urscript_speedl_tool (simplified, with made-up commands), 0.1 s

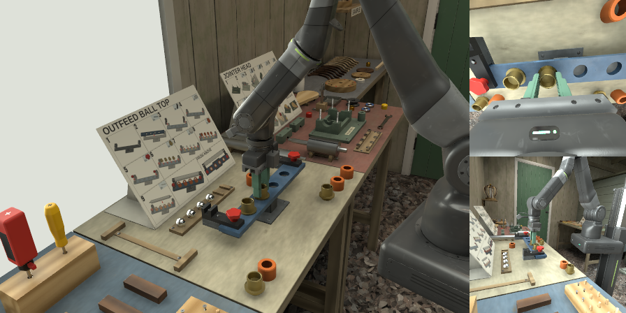R 46 545 907, 0 100 0, 52 0 85, 32. Base. Camera 633, -2 44 90, 100 4 0

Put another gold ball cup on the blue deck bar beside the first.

speedl(in_tool([0.002, 0.004, 0.022, 0.00, 0.00, 0.00]), a=5)
rq_move(204)
set_base([0.000, 0.000, 0.00])
